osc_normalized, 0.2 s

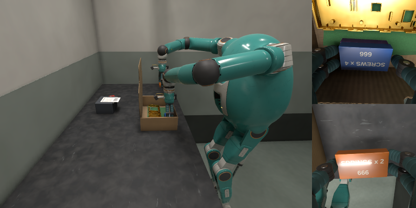R 453 -262 129, 1 -1 -100, 2 -100 1, 69, tips 0 -45 146, 12 41 146, -12 41 146. L 430 71 42, -1 0 -100, 2 -100 0, 78, tips 0 50 145, 12 -45 147, -12 -45 146. Base. Camera 522 895 495, -2 -91 -42, -100 2 1

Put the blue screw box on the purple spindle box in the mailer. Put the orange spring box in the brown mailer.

[0.000, 0.000, 0.000, 0.000, 0.000, 0.000, 0.14, 0.000, 0.000, 0.000, 0.000, 0.000, 0.000, 0.000, 0.000, 0.000, 0.000, 0.000, 0.000, 0.000, 0.000, 0.000, -0.33, 0.000, -0.007, 0.000, 0.000, -0.008, 0.000, 0.000, -0.012, 0.000, 0.000, 0.000, 0.000]
